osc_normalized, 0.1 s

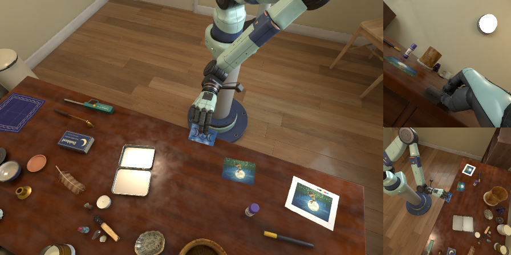R 360 457 782, 46 54 -70, 46 54 71, 0, tips 15 38 124, 24 49 125, 6 49 125, -10 40 64, -21 39 57. Camera 540 792 1423, -19 -49 -85, -92 40 -2

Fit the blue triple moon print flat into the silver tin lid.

[0.000, 0.001, 0.014, 0.000, 0.000, 0.000, 1.00, 0.000, 0.000, 0.000, 0.000, 0.000, 0.000, 0.000, 0.000, 0.000, 0.000, 0.000, -0.008, 0.000, 0.000, 0.000]
